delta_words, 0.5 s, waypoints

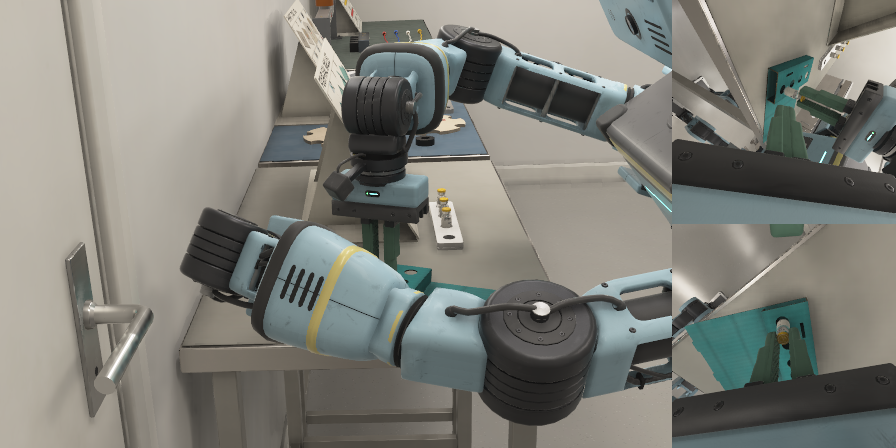R 39 432 1037, 0 100 0, -92 0 40, 13. L -24 419 955, 48 52 71, 28 -86 43, 0. Base. Camera 1341, -1 34 94, 100 4 0

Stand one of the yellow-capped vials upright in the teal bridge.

R right 1 down 9 near 1 tipaway 0 close 4
